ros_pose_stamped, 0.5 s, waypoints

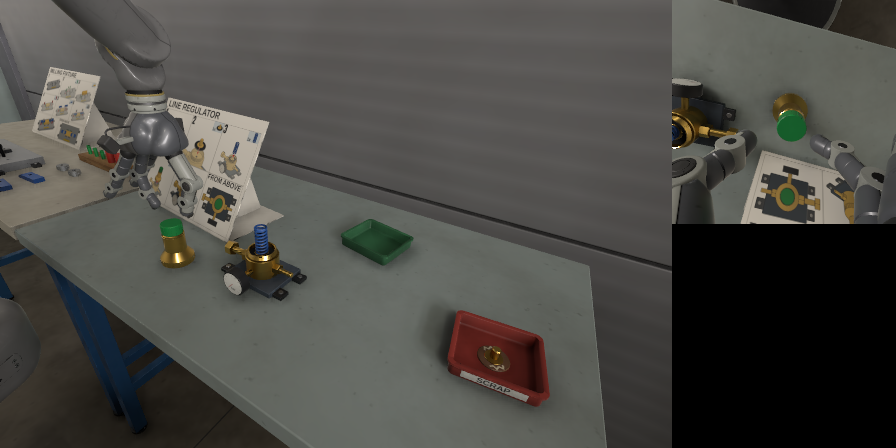R 457 -55 143, 0 -1 -100, 16 99 -1, 58, tips 0 -42 176, 30 120 161, 0 39 179, -30 122 159. Base. Camera -55 -491 441, 86 16 -49, 21 -98 5
pose: {position: {x: 0.4573, y: -0.0551, z: 0.1429}, orientation: {x: -0.079, y: -0.997, z: 0.006, w: 0.001}}
gripper: {position: 0.0577}
thumb: {thumb_x: 0.0000, thumb_y: -0.0418, thumb_z: 0.1760}
index: {index_x: 0.0303, index_y: 0.1205, index_z: 0.1608}
middle: {middle_x: 0.0000, middle_y: 0.0392, middle_z: 0.1785}
ring: {ring_x: -0.0303, ring_y: 0.1221, ring_z: 0.1594}
base: {forward: 0.0000, left: 0.0000, turn_left: 0.000}

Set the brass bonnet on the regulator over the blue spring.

pose: {position: {x: 0.4565, y: -0.0436, z: 0.1321}, orientation: {x: -0.075, y: -0.997, z: 0.000, w: 0.000}}
gripper: {position: 0.0579}
thumb: {thumb_x: 0.0000, thumb_y: -0.0420, thumb_z: 0.1760}
index: {index_x: 0.0303, index_y: 0.1254, index_z: 0.1560}
middle: {middle_x: 0.0000, middle_y: 0.0385, middle_z: 0.1784}
ring: {ring_x: -0.0303, ring_y: 0.1256, ring_z: 0.1559}
base: {forward: 0.0001, left: 0.0000, turn_left: 0.000}
